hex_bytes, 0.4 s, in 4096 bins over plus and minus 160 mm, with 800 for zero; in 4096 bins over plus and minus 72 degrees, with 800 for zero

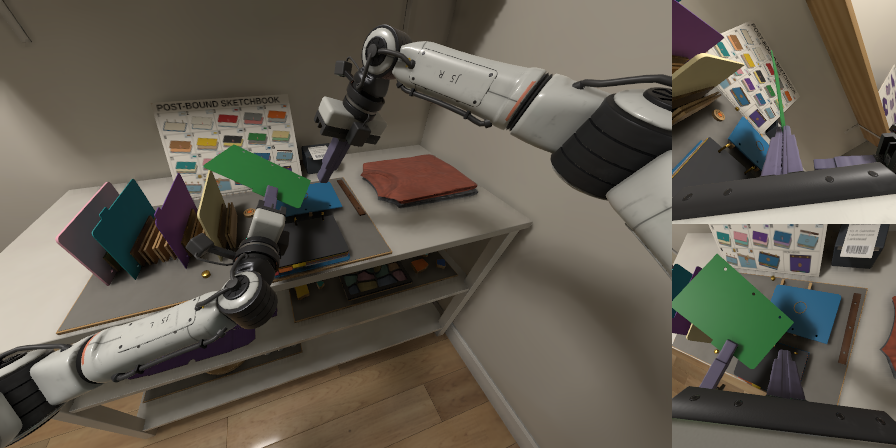R -29 261 471, -41 89 17, 85 31 44, 0. L -144 277 421, -10 -1 100, 43 -90 3, 1. Base. Camera 438, 0 66 75, 100 0 0

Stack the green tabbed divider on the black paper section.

800800800800800800FF949E7A85F98859276BAFF9800800800
